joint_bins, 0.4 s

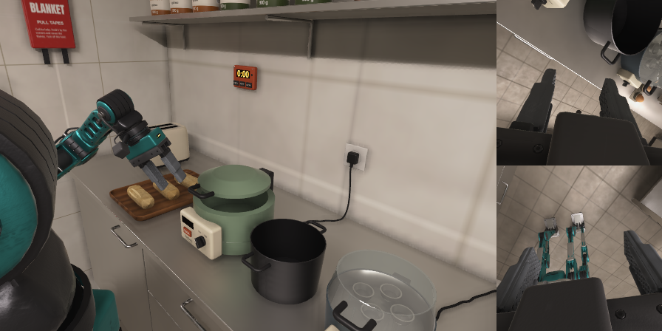R joints 142 28 -126 68 -47 101 -150, 483 -226 374, 0 0 -100, 0 -100 0, 94. L joints 154 86 -115 123 -86 97 -69, 379 379 307, 53 4 -85, 83 -25 50, 51. Torso joints 232. Camera 584 -316 628, -2 93 -37, 100 4 2

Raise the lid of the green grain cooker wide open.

128 128 128 128 128 128 128 255 122 154 131 142 92 128 167 116 128
